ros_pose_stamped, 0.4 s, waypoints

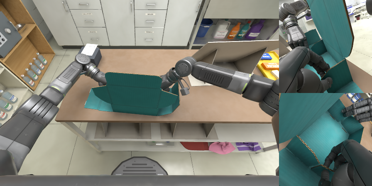R 445 -99 880, 5 -8 -100, -1 100 -8, 0, tips 17 36 106, 20 51 107, 7 45 63, -10 43 56, -22 42 51. L 431 132 895, -44 -31 -84, 19 89 -42, 0, tips 16 -40 123, 23 -57 125, 7 -54 123, -10 -43 56, -22 -42 51. Base. Head 0 55. Camera 66 -1 1454, 57 0 -82, 0 -100 0
right_pose: {position: {x: 0.4454, y: -0.0987, z: 0.8798}, orientation: {x: -0.008, y: 0.999, z: -0.042, w: 0.027}}
right_gripper: {position: 0.0000}
right_thumb: {thumb_x: 0.0175, thumb_y: 0.0364, thumb_z: 0.1058}
right_index: {index_x: 0.0199, index_y: 0.0515, index_z: 0.1071}
right_middle: {middle_x: 0.0066, middle_y: 0.0447, middle_z: 0.0630}
right_ring: {ring_x: -0.0104, ring_y: 0.0433, ring_z: 0.0559}
right_little: {little_x: -0.0222, little_y: 0.0421, little_z: 0.0507}
left_pose: {position: {x: 0.4312, y: 0.1321, z: 0.8950}, orientation: {x: -0.140, y: -0.949, z: 0.192, w: 0.205}}
left_gripper: {position: 0.0004}
left_thumb: {thumb_x: 0.0156, thumb_y: -0.0397, thumb_z: 0.1229}
left_index: {index_x: 0.0233, index_y: -0.0565, index_z: 0.1255}
left_middle: {middle_x: 0.0066, middle_y: -0.0536, middle_z: 0.1235}
left_ring: {ring_x: -0.0101, ring_y: -0.0426, ring_z: 0.0559}
left_little: {little_x: -0.0220, little_y: -0.0419, little_z: 0.0506}
base: {forward: 0.0000, left: 0.0000, turn_left: 0.000}
head: {pan: 0.000, tilt: 0.960}

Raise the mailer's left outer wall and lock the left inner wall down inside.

right_pose: {position: {x: 0.4451, y: -0.0982, z: 0.8791}, orientation: {x: -0.009, y: 0.999, z: -0.043, w: 0.027}}
right_thumb: {thumb_x: 0.0173, thumb_y: 0.0403, thumb_z: 0.1045}
right_index: {index_x: 0.0203, index_y: 0.0476, index_z: 0.1049}
right_ring: {ring_x: -0.0107, ring_y: 0.0428, ring_z: 0.0557}
right_little: {little_x: -0.0218, little_y: 0.0421, little_z: 0.0506}
left_pose: {position: {x: 0.4310, y: 0.1333, z: 0.8886}, orientation: {x: -0.140, y: -0.950, z: 0.190, w: 0.206}}
left_gripper: {position: 0.0000}
left_thumb: {thumb_x: 0.0136, thumb_y: -0.0424, thumb_z: 0.1219}
left_index: {index_x: 0.0221, index_y: -0.0495, index_z: 0.1228}
left_middle: {middle_x: 0.0064, middle_y: -0.0529, middle_z: 0.1226}
left_ring: {ring_x: -0.0106, ring_y: -0.0421, ring_z: 0.0566}
left_little: {little_x: -0.0213, little_y: -0.0411, little_z: 0.0512}
base: {forward: 0.0000, left: 0.0001, turn_left: 0.000}
